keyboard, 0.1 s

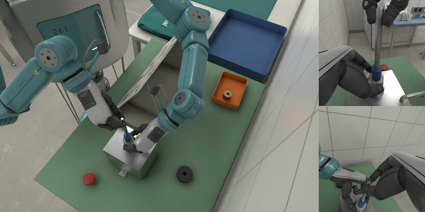R -101 553 292, 44 89 11, 24 0 -97, 0, tips 15 37 124, 16 56 125, 7 45 63. L -94 680 291, -60 76 25, 39 0 92, 16, tips 16 -26 124, 15 -68 126, 7 -45 63. Base. Camera 840, 0 85 52, 100 1 0

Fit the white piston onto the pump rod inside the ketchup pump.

R> f1 L> d1 r2 z2
